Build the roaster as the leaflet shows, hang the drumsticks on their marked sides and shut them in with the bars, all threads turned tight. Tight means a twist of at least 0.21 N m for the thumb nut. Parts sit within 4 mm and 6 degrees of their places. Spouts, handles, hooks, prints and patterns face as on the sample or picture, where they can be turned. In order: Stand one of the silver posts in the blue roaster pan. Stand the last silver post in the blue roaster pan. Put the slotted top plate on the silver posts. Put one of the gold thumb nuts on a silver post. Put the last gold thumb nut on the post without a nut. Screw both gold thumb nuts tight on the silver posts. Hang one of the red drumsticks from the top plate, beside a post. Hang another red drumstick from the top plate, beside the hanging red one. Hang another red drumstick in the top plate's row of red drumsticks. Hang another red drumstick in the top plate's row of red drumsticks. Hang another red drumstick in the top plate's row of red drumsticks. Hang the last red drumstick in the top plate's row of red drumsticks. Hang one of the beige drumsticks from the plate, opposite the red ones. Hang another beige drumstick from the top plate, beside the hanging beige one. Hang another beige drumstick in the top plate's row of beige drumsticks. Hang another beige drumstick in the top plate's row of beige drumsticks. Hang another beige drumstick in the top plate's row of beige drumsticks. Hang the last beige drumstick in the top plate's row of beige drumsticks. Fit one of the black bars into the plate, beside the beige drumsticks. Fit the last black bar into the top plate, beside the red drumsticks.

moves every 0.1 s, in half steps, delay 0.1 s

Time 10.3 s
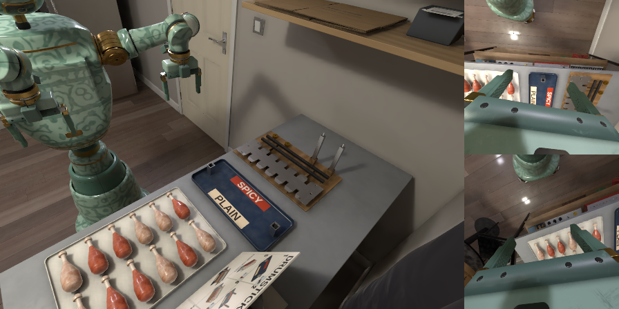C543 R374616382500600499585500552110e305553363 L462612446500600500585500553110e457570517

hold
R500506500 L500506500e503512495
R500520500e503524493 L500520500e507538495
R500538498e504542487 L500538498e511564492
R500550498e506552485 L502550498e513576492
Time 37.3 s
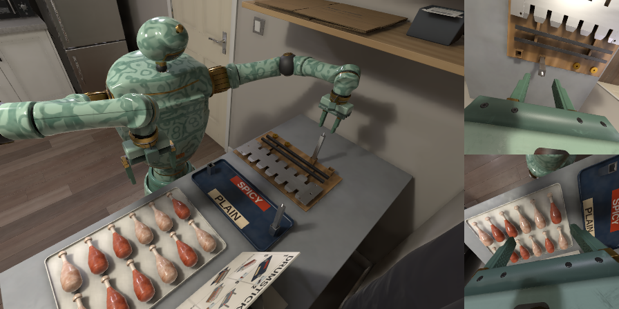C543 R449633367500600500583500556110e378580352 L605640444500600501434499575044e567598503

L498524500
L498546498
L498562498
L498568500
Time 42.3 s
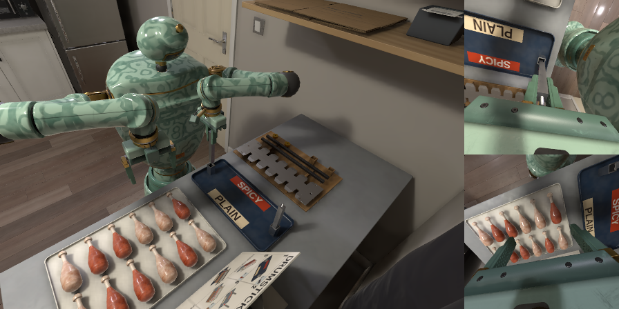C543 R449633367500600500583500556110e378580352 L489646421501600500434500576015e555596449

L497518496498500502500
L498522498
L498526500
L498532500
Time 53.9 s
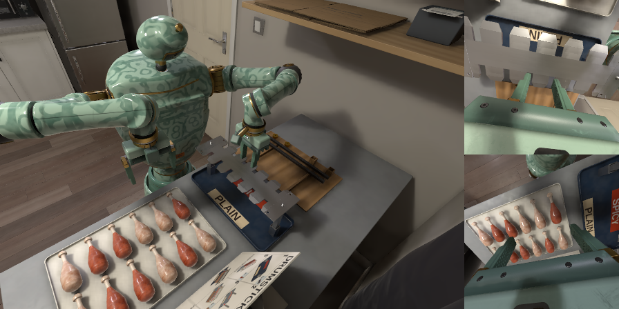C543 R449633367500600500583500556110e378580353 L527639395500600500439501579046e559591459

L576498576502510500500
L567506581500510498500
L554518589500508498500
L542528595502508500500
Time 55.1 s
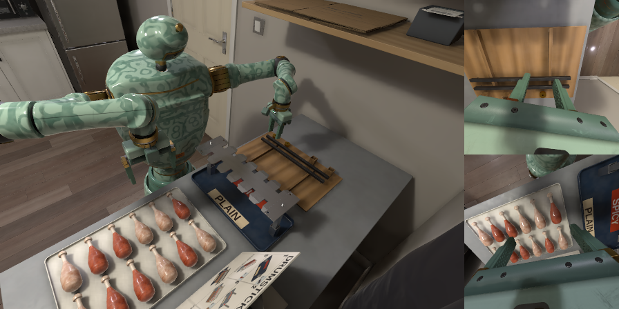C543 R449633367500600500583500556110e378580353 L556656454499600500458500591046e561611525

L533534600502508498500
L535536600502510500500e434552585
L535536600502510500500
L532540590502508500500
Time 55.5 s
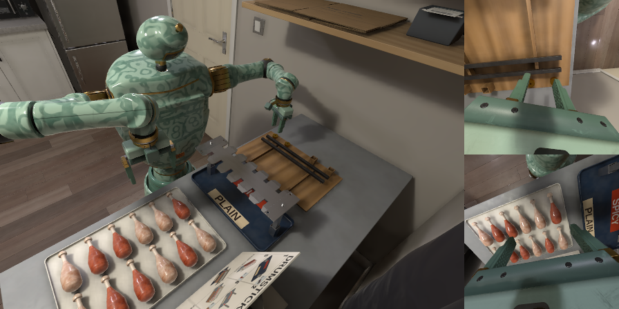C543 R449633367500600500583500556110e378580352 L564665477499600500465500594046e547622544

L525548575502508498500
L518550550502508498500
L510542527e478514513
L503528510502502500500
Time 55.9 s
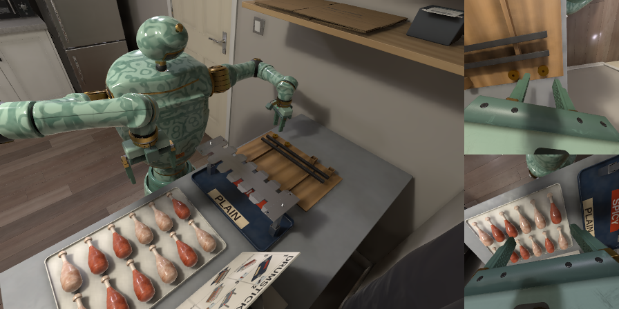C543 R449634367500600500583500556110e378580352 L567674486499600500469499595046e538625552

L500512502
hold
hold
L500506500
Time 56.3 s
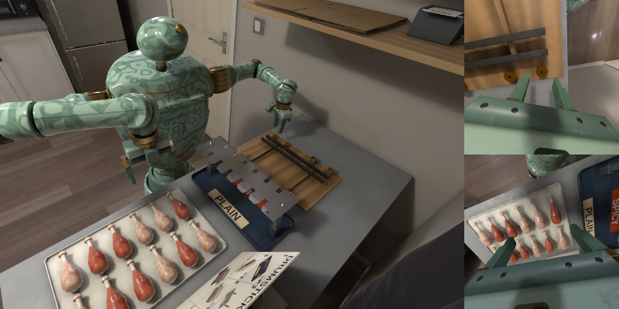C543 R449633367500600500583500556110e378580352 L567675487500600501469499595046e537625552

L498514500
L498526500
L498536498
L498540498
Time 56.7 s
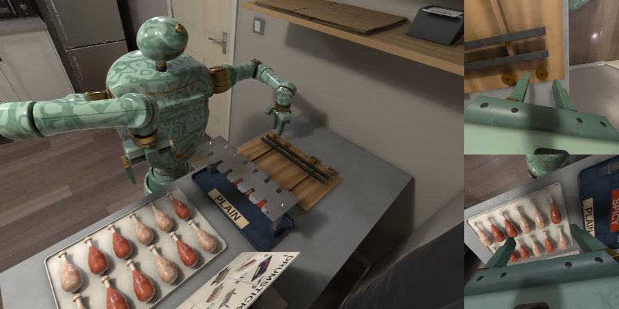C543 R449633367500600500583500556110e378580352 L567681486500600501469499595046e537626552

L498534500e496512501
L498524502
L498516500
hold
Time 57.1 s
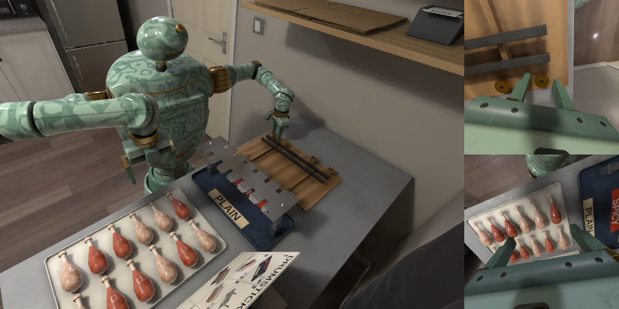C543 R449633367500600500583500556110e378580352 L566687486500600501469499595046e537628552

hold
hold
hold
L500500502500500500460
L500500500500500500460
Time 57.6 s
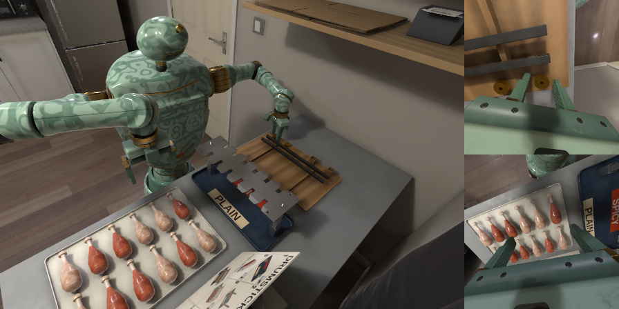C543 R449633367500600500583500556110e378580352 L567687486500600501469499595026e537628552

L500498500500500500471
hold
L500492500
L500482500
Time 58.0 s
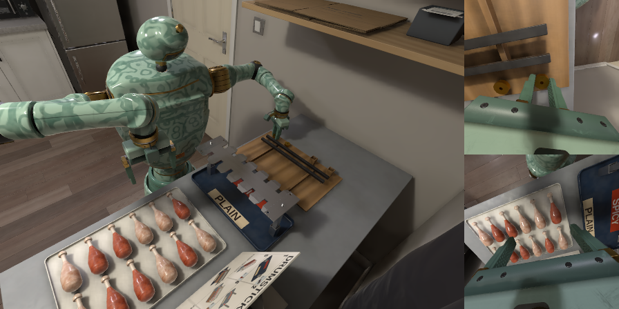C543 R449633367500600500583500556110e378580352 L567686486500600501469499595026e537627551

L497462496
L492440489e509492495
L483430468e526488484
L471434442e549482462
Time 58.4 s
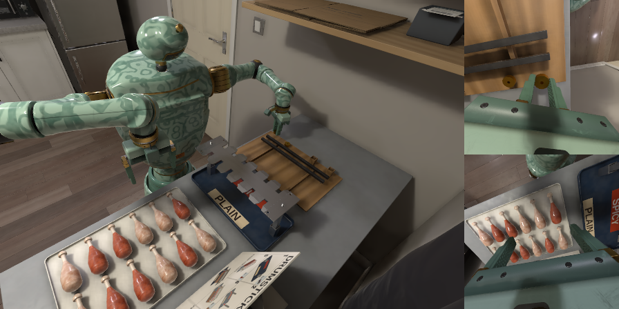C543 R449633367500600500583500556110e378580353 L565675483500600501469499595026e540625550

L460442423e563474448
L454444412e571470431
L452446410
L452448408
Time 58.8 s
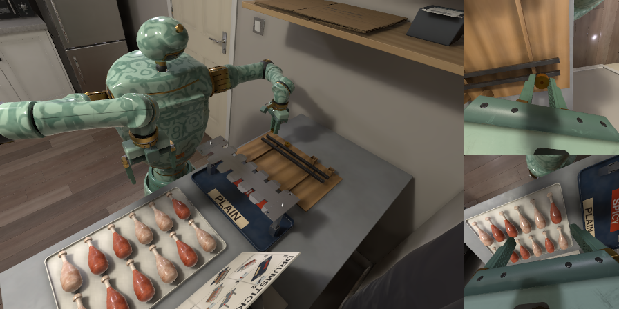C543 R449633367500600500583500556110e379580353 L556663465500600501469499595026e554618536

L448448411
L441448418
L431450427
L418450437
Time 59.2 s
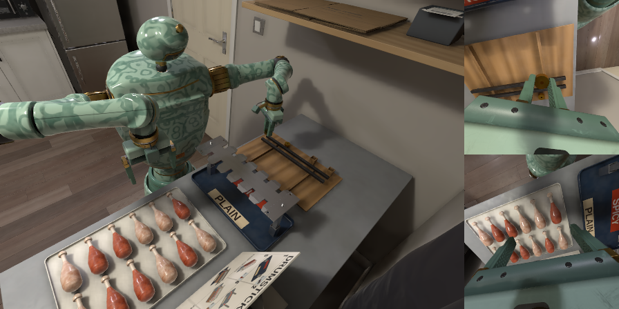C543 R449633367500600500583500556110e379580353 L544652448501600501469499595026e564605516

L411450445
L405450449e508438404
L404454452
L404454452
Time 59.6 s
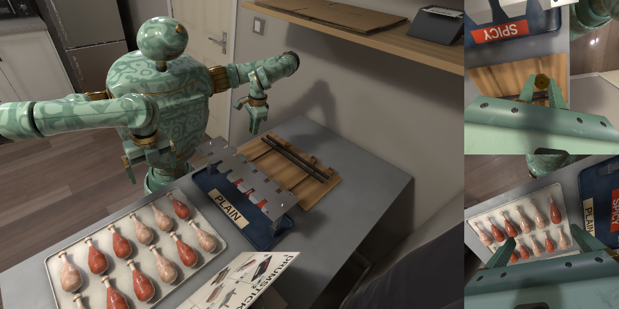C543 R449633367500600500583501556110e379580352 L525642437502600501469500595026e566592495

L402462452
L396470455
L394480457
L395486459
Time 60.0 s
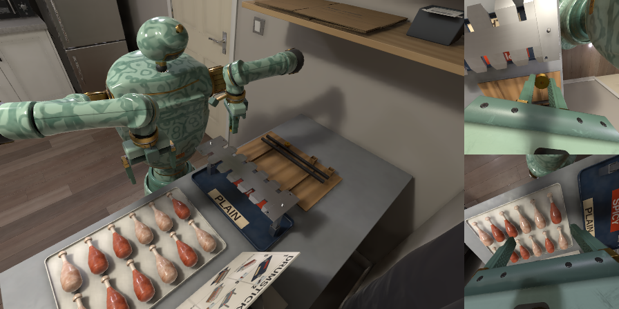C543 R449633367500600500583500556110e379580353 L504635427502600501469500595026e560583470

L412492465
L436494475
L463496485
L485498494
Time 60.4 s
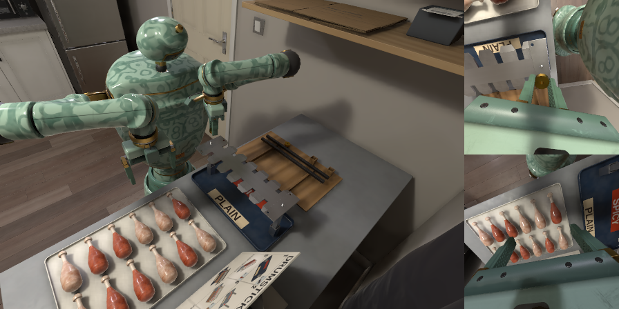C543 R449633367500600500583500556110e379580352 L489634421501600500469500595026e553580455

hold
hold
L500504500
L498512500
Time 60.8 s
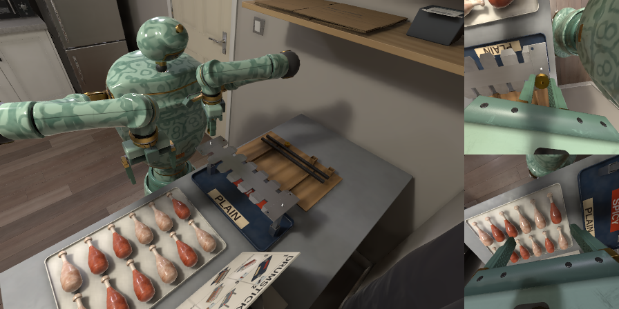C543 R449633367500600500583500556110e378580353 L489634421501600500469500595026e553581455

L498522500
L500530498
L500532498
L498530500
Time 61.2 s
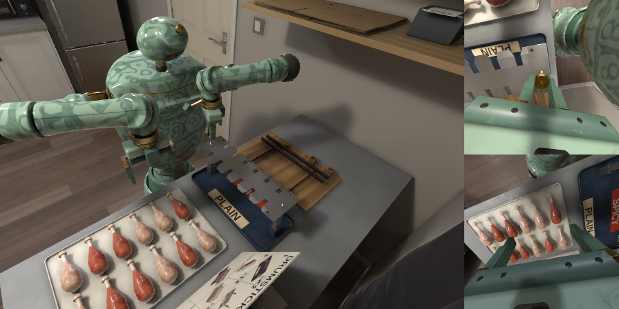C543 R449633367500600500583500556110e378580352 L489640421501600500469500595026e553584453

L498526500
L500520500
L500514500
L500508502
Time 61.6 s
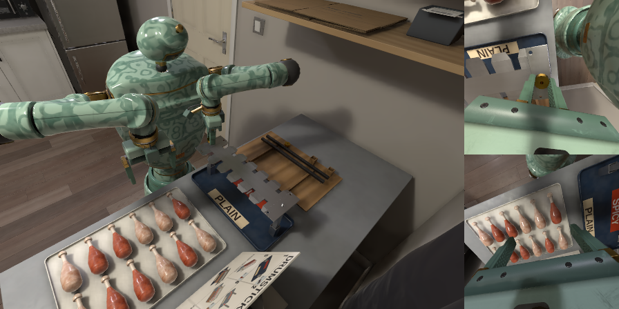C543 R449633367500600500583500556110e378580352 L489645421501600500469500595026e554586452

hold
hold
L500500502500500500519
hold
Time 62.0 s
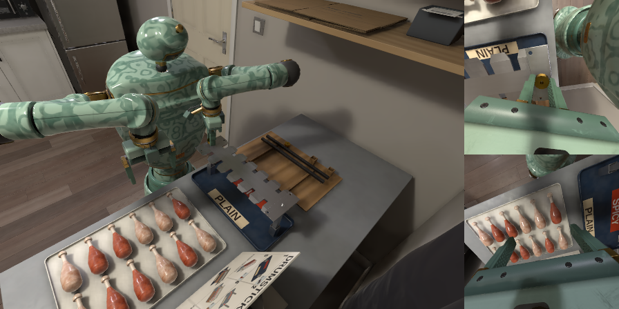C543 R449633367500600500583500556110e378580352 L489645421501600500469500595040e554587452

hold
hold
L498498500
L498488500
L502476502
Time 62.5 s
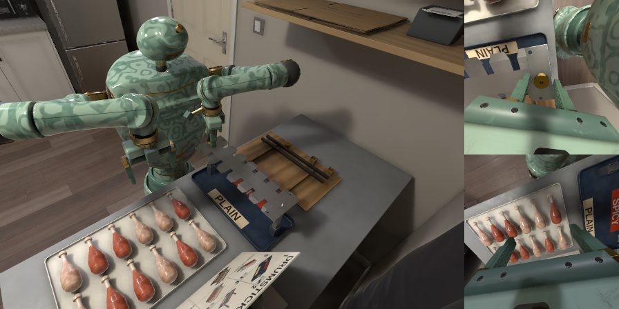C543 R449633367500600500583500556110e378580352 L489645421501600500469500595045e554586452

L517464504
L533460503
L561470503
L587486503
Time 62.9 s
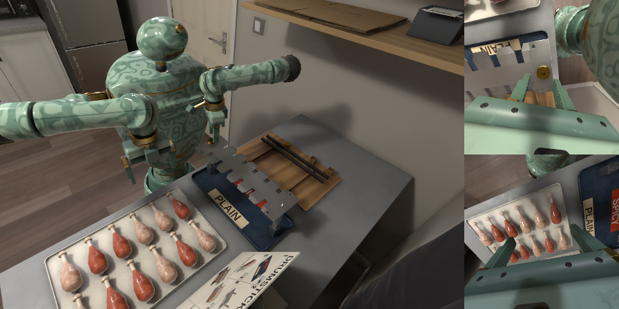C543 R449633367500600500583500556110e378580352 L496637421500600500469500595045e557584460

L604498505
L608504506
L605510511
L600514521
